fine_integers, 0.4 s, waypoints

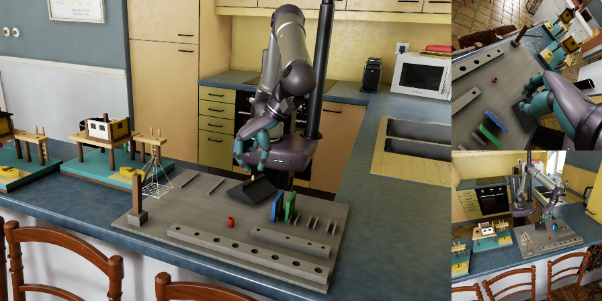R 527 124 134, -3 11 -99, 26 -96 -11, 18, tips 15 31 125, 23 63 125, 6 64 125, -10 40 66, -21 39 59. Base. Camera 1315 393 496, -85 -37 -36, -41 91 3
52704,12431,13439,-30068,-3978,170,1770,1508,3065,12452,2335,6310,12525,641,6360,12525,-976,4037,6578,-2145,3909,5940,0,0,0

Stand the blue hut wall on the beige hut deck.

52666,19525,9665,-30038,-161,44,1801,1518,3035,12459,2341,6329,12559,640,6367,12548,-1010,4045,6644,-2104,3900,6001,-19,1,-1
